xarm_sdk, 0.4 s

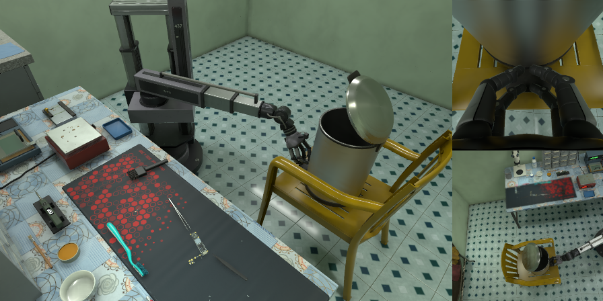R 471 766 436, 46 46 -76, 71 -71 0, 7, tips 18 -12 147, 18 11 146, -18 10 147, -18 -10 147. Camera 1501 386 1457, -74 1 -68, 1 100 0
arm.set_servo_cartesian([470.7, 765.5, 435.6, -180.0, -40.4, 45.1])
arm.set_gripper_position(44)
arm.move_thumb(18.4, -11.7, 146.7)
arm.move_index(18.4, 10.8, 146.3)
arm.move_middle(-18.4, 10.4, 146.7)
arm.move_ring(-18.4, -10.4, 146.8)

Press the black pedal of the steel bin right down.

arm.set_servo_cartesian([470.8, 765.2, 427.2, -179.9, -38.0, 45.1])
arm.move_thumb(18.4, -11.6, 146.7)
arm.move_index(18.4, 11.0, 146.2)
arm.move_middle(-18.4, 13.3, 147.8)
arm.move_ring(-18.4, -13.0, 147.8)
